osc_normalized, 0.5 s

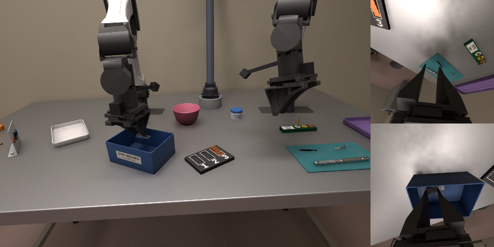R 372 -205 60, 5 1 -100, 21 98 2, 24. L 338 182 108, 25 14 -96, -64 77 -6, 30. Camera 900 -8 332, -90 -11 -42, -10 99 -5

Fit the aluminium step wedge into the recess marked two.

[0.074, 0.076, 0.243, 0.026, -0.142, 0.551, 0.41, 0.000, 0.000, 0.000, 0.000, 0.000, 0.000, 0.21]
